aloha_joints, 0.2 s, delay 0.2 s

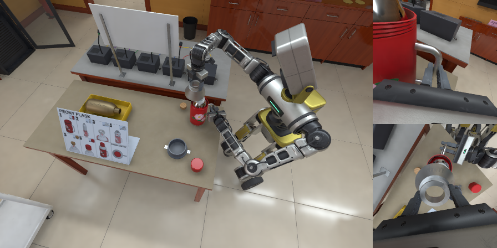R joints 122 62 -99 104 109 -105 -157, 400 -302 352, 0 -1 -100, -34 94 -1, 66. L joints 51 0 -91 86 -93 21 -39, 271 -278 110, -17 -92 -34, -98 19 0, 12. Torso joints 364. Base. Camera 724 345 1089, -21 -49 -85, -93 36 2
[0.888, -0.007, -1.590, 1.500, -1.626, 0.364, -0.673, 0.11, 2.127, 1.084, -1.723, 1.810, 1.900, -1.839, -2.738, 0.60, 0.364, 0.000, 0.000, 0.000]

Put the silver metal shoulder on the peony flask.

[0.889, -0.007, -1.591, 1.499, -1.627, 0.364, -0.671, 0.00, 2.089, 1.145, -1.709, 1.981, 1.899, -1.795, -2.745, 0.46, 0.364, 0.000, 0.000, 0.000]
